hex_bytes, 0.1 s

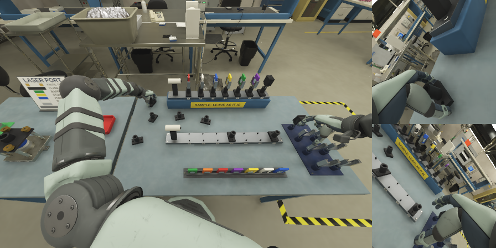R 470 406 254, 0 100 -1, -2 1 100, 73, tips 12 -3 104, 20 82 105, 5 82 105, -9 34 56. L -229 584 608, 0 100 1, -43 0 -90, 54, tips 13 -5 105, 20 -72 105, 5 -72 105, -9 -34 54. Base. Head 20 54. Camera 597, 0 81 59, 100 0 0

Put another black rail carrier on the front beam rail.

80080080080080080018580080080080080080080080080080080080081180A7908008008008307FF7E9800802813800800812800800800800800800800800800
